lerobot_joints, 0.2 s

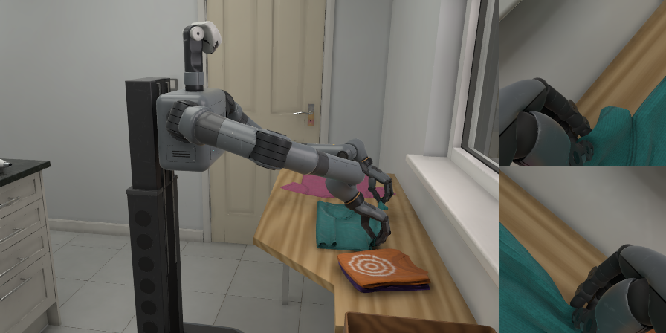R joints 72 43 -85 77 -137 49 -108, 661 -75 37, 9 0 -100, 100 0 9, 0, tips 18 46 119, 25 60 124, 6 58 124, -13 54 121. L joints 35 35 -30 81 40 -55 10, 708 216 68, 7 -3 -100, -94 34 -8, 0, tips 18 -47 120, 25 -61 125, 6 -58 124, -13 -54 121. Torso joints 668. Base. Camera 476 -1389 614, -16 95 -26, 99 17 0
{"right_j1.pos": 72.1, "right_j2.pos": 42.6, "right_j3.pos": -84.7, "right_j4.pos": 77.3, "right_j5.pos": -136.8, "right_j6.pos": 48.8, "right_j7.pos": -108.0, "right_grip.pos": 0, "right_thumb_x.pos": 17.8, "right_thumb_y.pos": 46.3, "right_thumb_z.pos": 119.5, "right_index_x.pos": 24.6, "right_index_y.pos": 59.6, "right_index_z.pos": 124.3, "right_middle_x.pos": 5.6, "right_middle_y.pos": 57.7, "right_middle_z.pos": 123.8, "right_ring_x.pos": -13.2, "right_ring_y.pos": 53.7, "right_ring_z.pos": 121.2, "left_j1.pos": 34.8, "left_j2.pos": 35.4, "left_j3.pos": -29.7, "left_j4.pos": 80.7, "left_j5.pos": 40.4, "left_j6.pos": -55.0, "left_j7.pos": 10.1, "left_grip.pos": 0, "left_thumb_x.pos": 18.2, "left_thumb_y.pos": -46.9, "left_thumb_z.pos": 119.6, "left_index_x.pos": 24.8, "left_index_y.pos": -61.2, "left_index_z.pos": 124.8, "left_middle_x.pos": 5.6, "left_middle_y.pos": -58.0, "left_middle_z.pos": 123.9, "left_ring_x.pos": -13.2, "left_ring_y.pos": -53.7, "left_ring_z.pos": 121.0, "t1.pos": 667.6, "forward.pos": 0.0, "left.pos": 0.0, "turn_left.pos": 0.0}

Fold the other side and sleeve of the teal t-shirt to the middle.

{"right_j1.pos": 72.1, "right_j2.pos": 43.9, "right_j3.pos": -84.8, "right_j4.pos": 81.1, "right_j5.pos": -140.9, "right_j6.pos": 49.8, "right_j7.pos": -104.1, "right_grip.pos": 0, "right_thumb_x.pos": 21.9, "right_thumb_y.pos": 71.8, "right_thumb_z.pos": 104.5, "right_index_x.pos": 22.7, "right_index_y.pos": 37.4, "right_index_z.pos": 114.5, "right_middle_x.pos": 5.6, "right_middle_y.pos": 47.6, "right_middle_z.pos": 119.0, "right_ring_x.pos": -13.4, "right_ring_y.pos": 54.1, "right_ring_z.pos": 121.2, "left_j1.pos": 30.4, "left_j2.pos": 36.2, "left_j3.pos": -28.1, "left_j4.pos": 88.6, "left_j5.pos": 33.0, "left_j6.pos": -57.5, "left_j7.pos": 19.3, "left_grip.pos": 0, "left_thumb_x.pos": 22.3, "left_thumb_y.pos": -72.9, "left_thumb_z.pos": 104.4, "left_index_x.pos": 22.8, "left_index_y.pos": -37.2, "left_index_z.pos": 114.3, "left_middle_x.pos": 5.6, "left_middle_y.pos": -47.4, "left_middle_z.pos": 118.8, "left_ring_x.pos": -13.3, "left_ring_y.pos": -54.0, "left_ring_z.pos": 121.0, "t1.pos": 667.6, "forward.pos": 0.0, "left.pos": 0.0, "turn_left.pos": 0.0}
